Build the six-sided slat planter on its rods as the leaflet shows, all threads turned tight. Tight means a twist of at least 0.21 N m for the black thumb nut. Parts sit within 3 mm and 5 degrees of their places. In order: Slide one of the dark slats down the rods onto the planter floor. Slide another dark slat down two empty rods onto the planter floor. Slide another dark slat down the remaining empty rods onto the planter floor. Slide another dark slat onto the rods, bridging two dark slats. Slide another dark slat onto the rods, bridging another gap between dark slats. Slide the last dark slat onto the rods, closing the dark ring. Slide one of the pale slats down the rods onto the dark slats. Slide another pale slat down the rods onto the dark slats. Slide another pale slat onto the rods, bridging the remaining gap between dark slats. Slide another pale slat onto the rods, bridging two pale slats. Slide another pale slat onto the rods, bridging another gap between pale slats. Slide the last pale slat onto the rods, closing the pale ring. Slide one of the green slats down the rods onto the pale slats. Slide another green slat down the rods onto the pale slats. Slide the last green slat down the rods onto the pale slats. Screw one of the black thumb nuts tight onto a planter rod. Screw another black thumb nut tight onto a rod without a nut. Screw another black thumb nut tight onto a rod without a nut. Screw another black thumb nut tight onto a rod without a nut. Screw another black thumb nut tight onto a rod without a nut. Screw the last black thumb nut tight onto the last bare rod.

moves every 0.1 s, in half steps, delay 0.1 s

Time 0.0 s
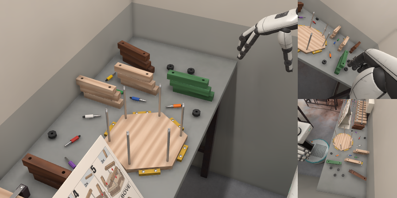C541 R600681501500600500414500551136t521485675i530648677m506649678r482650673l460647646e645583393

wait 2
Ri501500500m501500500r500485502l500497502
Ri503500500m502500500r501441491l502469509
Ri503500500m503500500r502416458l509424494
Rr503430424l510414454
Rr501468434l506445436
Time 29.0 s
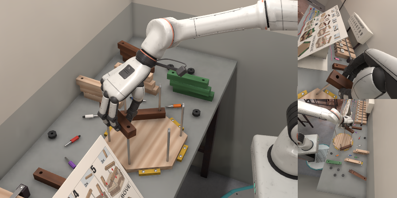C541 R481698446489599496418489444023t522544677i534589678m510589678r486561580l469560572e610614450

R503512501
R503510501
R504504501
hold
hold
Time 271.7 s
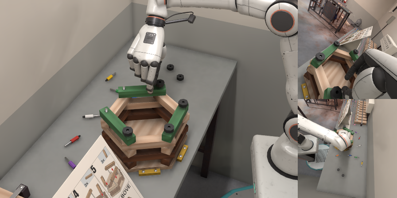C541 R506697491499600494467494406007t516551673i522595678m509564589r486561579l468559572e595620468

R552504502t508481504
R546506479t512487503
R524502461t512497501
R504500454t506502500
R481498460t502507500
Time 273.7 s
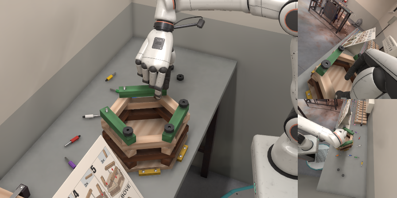C541 R511698483499600495467495406022t530535677i522595678m509563592r486559582l469558575e602617463

R470500539t491502500
R491502552t490496501
R518504549t493491502
R537504538t497486503
R550502516t502484503
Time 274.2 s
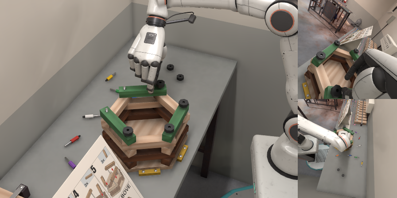C541 R507698492498600494467494406009t514548674i522595678m509563592r486559582l469558575e595620468

R553502493t509485503
R538500471t513495501
R523500459t510501500
R520500473t506504500
R519498499t502505500m500500501r500500501l501500501
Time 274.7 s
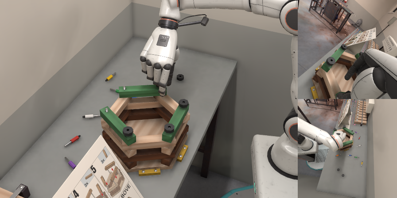C541 R516698487498600495467494406027t524531677i522595678m509563592r486559582l469558575e603617463

R507498530t498506500m500499507r500498504l501498505
R492500548t496504499i499500500r500496505l501498506
R484502538505500496500m499501506r500497505l500500505
R485502516509500497500m499501505r500498504l500500504
R484498504510500498500m500500503r500500503
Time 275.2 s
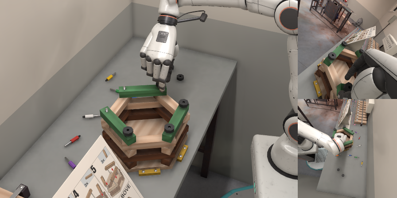C541 R515699495500600496467496406020t522537676i521595678m509563599r486556588l469557581e600618466

R486498503m500500503r500500503l501500502
Rm500500503r500501502l501500502
Rr500501502
R502498499m500500502r500501502l501499501
Rm500500502r500501502
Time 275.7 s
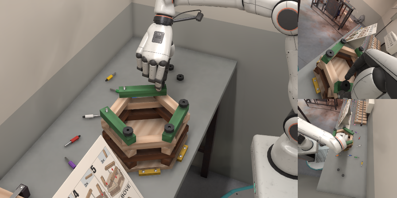C541 R513699495500600500467500406020t522537676i521595678m509562604r486556592l470556584e599619467

Rt500502500i500497500
R501498502500502500500t500504500i500494500
R499498503500508500500
R498498501500516500500t499504500i500494500
R502498499500524500500t500503500i500499499
R503498501500544500500t500499500i500497499
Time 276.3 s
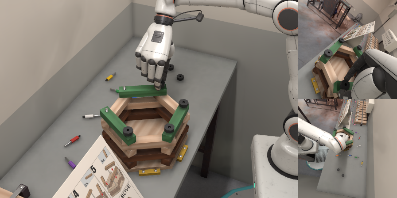C541 R512699496501600499461500408014t521541676i522591679m509562605r486557594l470556585e600618466

R503498501501562502500t502510497i502487496m500500498r500500498l500500499
R502498499501570502500t503521494i504476493m500499495r500500496l500500496
R503498501501572502500t503529490i505468488r500500496l501500496
R503496501503572501500m500500495r500500496l501501496
R504496501503572503500m500500495r500500496l501501496
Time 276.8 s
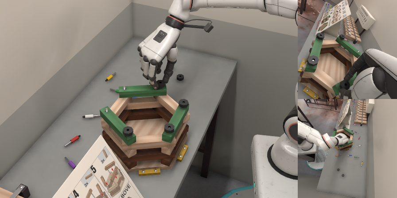C541 R512699495502600498419500441011t522543676i522588678m509562602r486557590l470556581e612614457

R504496501503570503500t502528491r500500496
R504496501503566501500m500500496r500501496l500501497
R504498501503560501500m500500496r500501496l500501497
R504498501504554501500
R504498501504550501500m500500496r499501497l500501497
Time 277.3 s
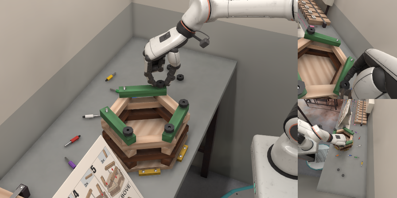C541 R512699496501600498400501500010t521544676i522588678m509562595r486557584l470557576e627613445

R504498499502548499500m500500496r499501497
R504498499502546499500
R503498501502546499500m500502498r500502498l500501499
R504498499502546499500
R504498499502546499500
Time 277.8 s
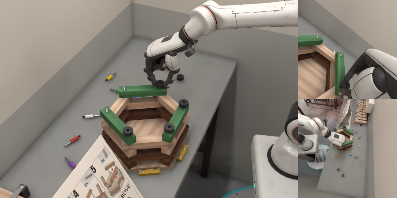C541 R512699496500600498410501543010t522544676i522588678m510563590r486559580l469559573e634614442

R502498499502546499500r499502499
R504498499501550497500
R504498499501556497500
R503498501501562497500
R503498501501568497500
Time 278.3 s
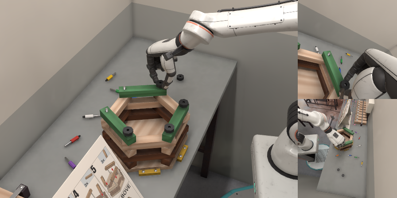C541 R512699496499600498439501579011t521544676i522589678m510564589r485561579l469559573e634613444

R502496499501572497500
R502496499501572497500
R502498499501572496500
R502498499501572496500
R502496499499570496500
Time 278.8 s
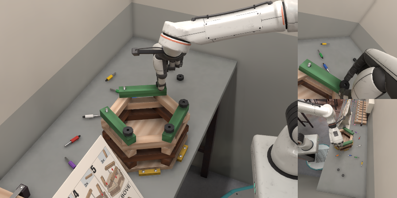C541 R513699496498600500501500600011t522544676i522588678m510564589r485561579l469559573e618613448

R502496499499572498500
R502498499499570498500
R502496499499570498500
R503496501497572497500
R503496501497572499500
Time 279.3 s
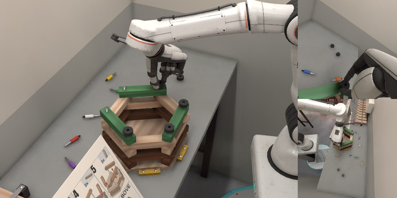C541 R513699496499600501563500578011t522544676i522588678m510564589r485561579l469559573e597617451

R502496499497572499500
R502496499497572499500
R502496499497560499500
R502498499499536498500
hold
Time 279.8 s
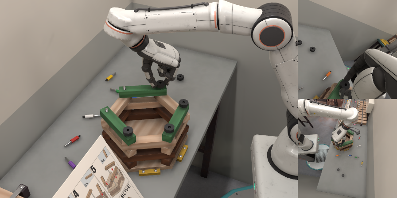C541 R512699496500600500597500523011t521544676i522588678m510564589r485561579l469559573e581625458

R502496499
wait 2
Rt502518495i503479494
R502494499t501504499i501495499
Rt500499500i500501500
Rt500499500
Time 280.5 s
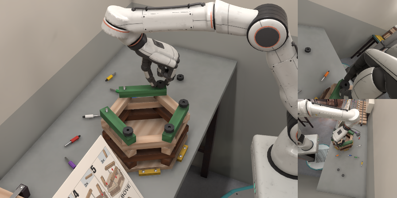C541 R512699496500600500598500518012t520543676i522589678m510564589r485561579l469559573e579625459

Rt500498500i500501500
Rt500498500i500501500
Rt500497499i500502499
Rt500501500i499500499
R504498499t501496500i500505499m500500503r500499502l500499502
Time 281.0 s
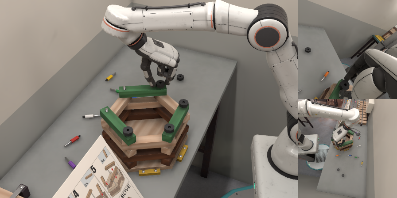C541 R512698496500600500598500519017t520540676i522592678m510564589r485561579l469559573e579625459

R504496501i500504500m500498509r501495505l501497507
R503496501500486500500m499499506r500497509l501498505
R503500501498464501500m499498509r500499505l502497505
R502500499499442503500m499499507r500500503l501498504
R502498499501428502500m500499507r500500503l501498504
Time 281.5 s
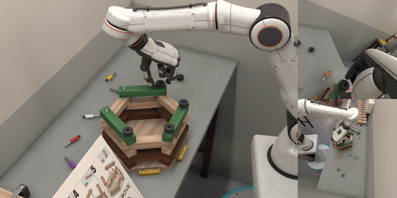C541 R512698496501600499595500531022t521536676i522597678m509562597r486557587l469557579e582624457

R502498499503420501500
R502498499503420501500m500501503r500500503l501500502
R502496499501422502500r500500503l500501502
R502496499501418502500r500500503
R504496501501418502500r500500503
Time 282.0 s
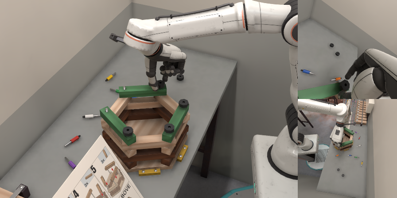C541 R512699496501600499552500585022t521536676i522597678m509562605r486557591l470555583e599616451

R504496499501418502500
R502498499501420504500
R502498499499420504500
R503498501499420503500
R503496501501420504500
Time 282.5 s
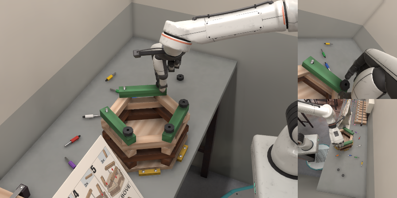C541 R512699496501600499486501599022t521536676i522597678m509562605r486557594l469555584e623613448

R503496501501430504500
R503496501499444504500
R503498501499466503500
hold
R501498502499498503500
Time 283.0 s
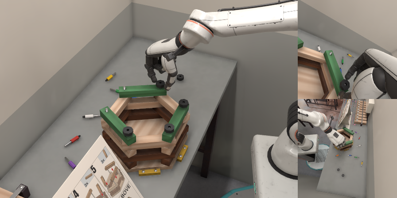C541 R513699496501600499429501571022t521536676i522597678m509562605r486557594l469555584e634614444

hold
hold
Ri499500500
R502500499500502500500t501503500i500496500
R502500499500506500500
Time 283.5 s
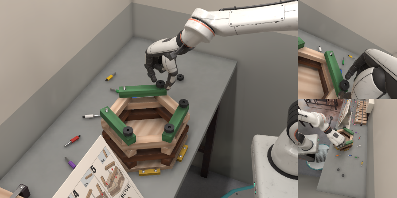C541 R513699496500600499429501570022t521536676i521597678m509562605r486557594l469555584e635614443

R500500500500512500500i500496500
R501500502500520500500t500502501i500496500
R500500500502530499500t500502501i500496500
R500498500502548499500t500503500i500496500
R500498500499562498500t500505500i499500500
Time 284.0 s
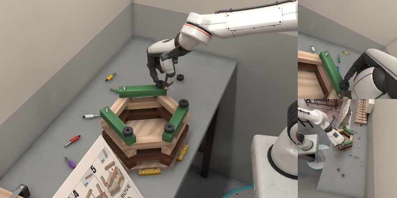C541 R513699496499600499444500583015t522540677i522592678m509562605r486557594l469555584e633613445

R500500500499568498500t500505500
R500500500501570497500t500501500
R500500500501570497500t501509497i502488497m500500498r500500498l501500499
R498500501499570498500t503521493i504476493m500499495r500500496l501501496
R498500501499570498500t505531489i505469489r500500496
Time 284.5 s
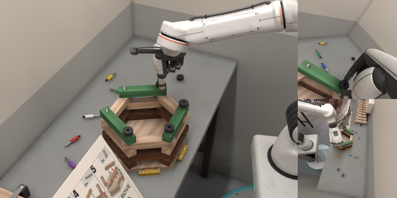C541 R513699496499600500505500600012t519543676i522590678m509562604r486557593l470555584e619613448

R500500500499568498500m500500495r500500496l501501496
R500500500499570496500t509531490m500500495r500500496l501501497
R498498501499570496500t511531490r500500496l501501497
R498500501499570498500m500500496r500501496l500501497
R500500500497570499500t513531490m500500496r500501496l500501497
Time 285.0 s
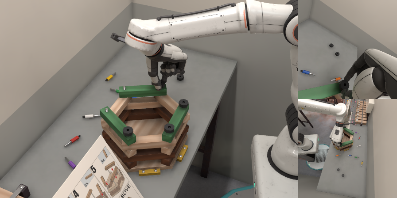C541 R513699496499600501564500577010t514544676i522588678m509562597r486557586l470557578e598617451

R501498502497570499500
R499500503497572499500t514531490m500500496r499501496l500501497
R499500503497572499500
R499498503497566499500t517531489m500501497r499501497l500501498
R498500501498542501500t519530490m500502498r500502498
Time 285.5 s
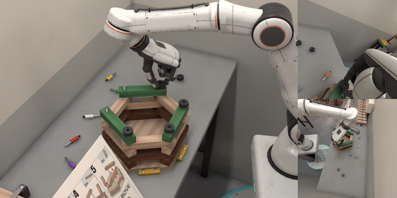C541 R513699496500600501598500522009t512545675i523588677m509562591r486558581l469559573e582624457

hold
hold
R502498499500498500500t519530490m500500499r499502499
hold
hold
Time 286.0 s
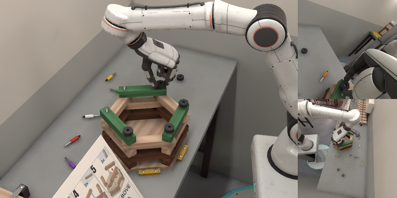C541 R513699496500600501599500512010t514545676i523588678m509564589r486561579l469559573e579626459

Rt520530489i504473490
hold
Rt510516496i501486496
Rt498500500i499500500l500500501
R501496502t498499500i499501500l500500501
Rt500499500i500501500l501500500
Rt501498500i500501500l501500500
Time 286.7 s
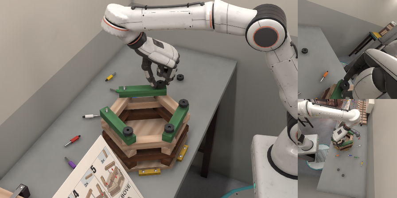C541 R512698496500600501599500512013t513543676i523590678m509564589r485561579l468559573e579626459

Rt501498500i500502500
Rt501497499i500502499
Rt500499500
R504486501t502493501i499506500m500499505r500499502l500499502
R506470504t505493501i499506501m500498510r501497508l501496505
R513466529500484500500t506494501i499505501m500498512r500498506l501498504
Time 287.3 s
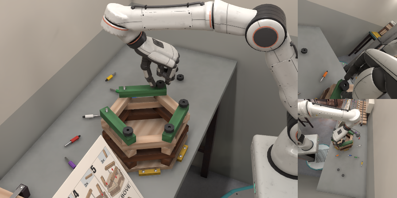C541 R512697496500600501599500511018t514539676i523594677m509563590r485561580l468559573e579626459

R526474559500464500500m499499510r500498509l501498507
R537488582500450500500t502500500i499501500m500500503r500499507
R541500594500440500500t501500500m500500503r500499506l501499506
R540514596500436500500m500501503r500500503l501500502
R540522596503434501500t501500500l501500502
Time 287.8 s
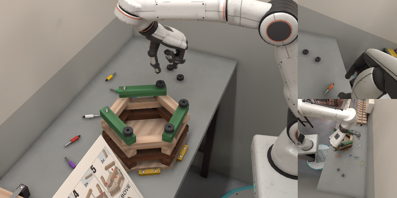C541 R519693512500600499590500544026t520533677i521599678m509561602r486557592l469556582e589621459

R541528596503434501500r500500501
R541538594503434501500
R540548592503436503500
R539560588503438503500
R537572582503440503500
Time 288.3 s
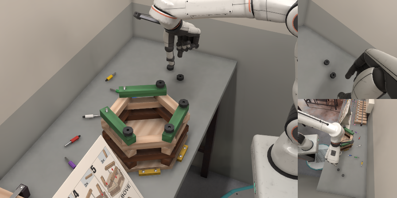C541 R530702538500600498547502588026t521533677i521600678m509562605r486557594l470556584e605615458

R531584574505444502500
R525594557505456502500
R518590536503470503500
R510572516503486503500
R503544503
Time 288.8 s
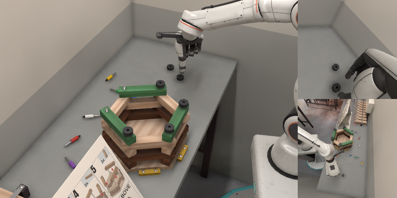C541 R537725556501600498503502600026t521533677i521600678m509562605r486557594l470556584e608615461

R502518499
hold
hold
hold
R499516498t500505500i500494500
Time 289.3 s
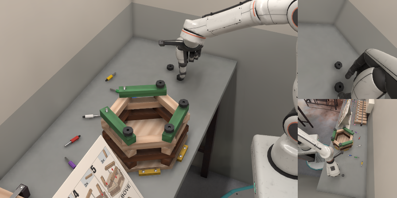C541 R537731556500600500502500600026t521533677i521600678m509562605r486557594l470556584e607616463

R497532499500502500500
R497536499t500505500i500493500
R499528498t500504500i500493500
R502518499t500504500i500493500
R502508499t500504500i501493500
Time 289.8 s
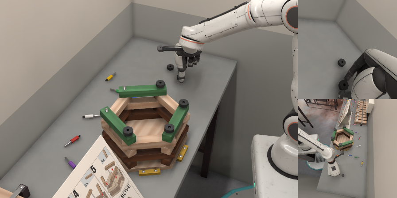C541 R537738556500600499503501600017t521539677i521592679m509562605r486557594l470556584e604617465

Rt500501500i501493500
Rt500505499i501493498m500500499r500500499l500500499
Rt501511497i502487496m500500495r500500496l500500497
Rt502518495i503484494l501501496
Ri502485495m500500495r500500496l501501496
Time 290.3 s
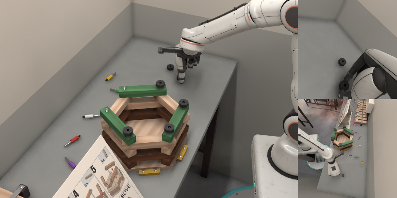C541 R537739556500600500503500600013t521540677i522587679m509562604r486557592l469556583e604617465

Rt501518496i502483495m500500496r500500496l501501496
R500498500m500500496r500500496
R501480497m500500496r500501496l501501497
R499454496t502517495m500500496r500501496l500501497
R487420481501492502500m500500496r500501496l500501497
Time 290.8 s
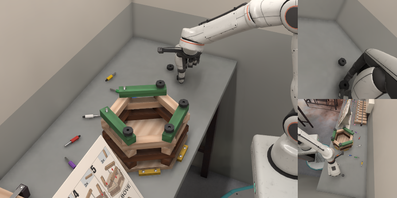C541 R537738556500600500503500600012t521542677i522587679m509563597r486558586l470557577e604617465

R474400463500480500500m500500496r500501496l500501497
R457394441500460500500m500500496l500501497
R445404424500444500500m500501496r499502498l500501498
R435416411500434500500
R429426405498428501500
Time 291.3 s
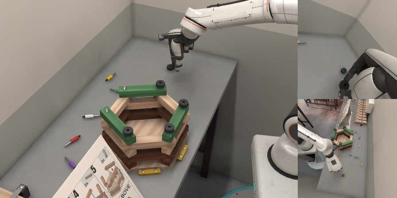C541 R528714545500600501477499597012t521542676i522587679m509563590r486559581l469559573e616613453

R430438407496428501500r500502499
R433448411496430501500
R433454411496430501500
R431458410497430503500
R430462407497428503500
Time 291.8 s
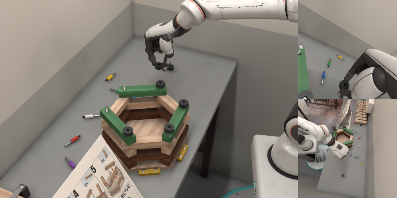C541 R510698521501600501423500563012t521542676i522587679m509564589r486561580l469559572e622613448

R428466403496426501500
R428470403496426501500
R422474399494420502500
R418480394494416502500
R417488390494412502500
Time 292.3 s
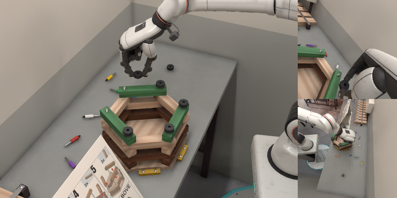C541 R490689495501600502400501499012t521542676i522587679m509564589r486561580l469559572e613614453

R420496393494412502500
R426512402496416501500
R437526416496428501500
R460536444496454499500
R481534473496478499500
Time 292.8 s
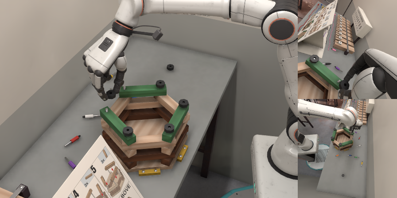C541 R470690468501600502429502430012t521542676i522587679m509564589r486562580l469559572e586622460

R495522491496492501500
hold
R503498501
R502498499498500501500
hold
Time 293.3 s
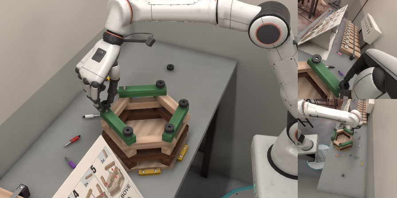C541 R467695465501600500436501423012t521542676i522587679m509564589r486562580l469559572e581625461

hold
R503498501
R503502503497500503500
R503504503495500504500
R505506502
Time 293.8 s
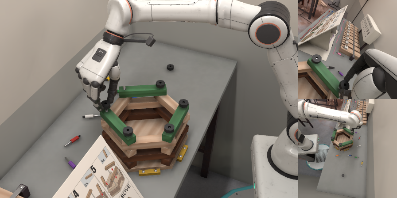C541 R467695465500600499437499423012t521542676i522587679m509564589r486562580l469559572e582625461

R504508501
R502508499
R500508500
R503506501
R503506501
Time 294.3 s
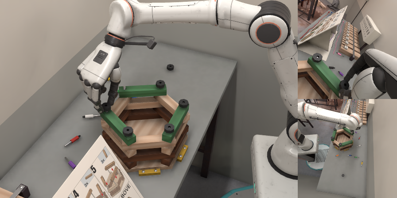C541 R467697465499600497437497423012t521542676i522587679m509564589r486562580l469559572e582625462

hold
hold
R503498501
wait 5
R502498499500504500500t501508498i501491497
R502498499500508500500t500499500i500499500
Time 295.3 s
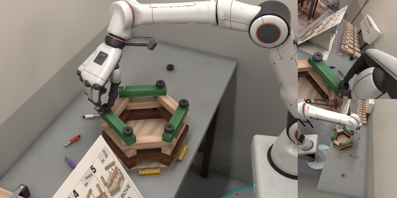C541 R467698465499600498436497423012t522542676i522587679m509564589r486562580l469559572e582625462

R503498501500510500500i500501500
Rt500499500i500502500
R504498501502484499500t501498500i500502500
R506496500503460497500t500497500i499502500
R504498501503448497500t500495500i499507499m500499506r500497504l501498504
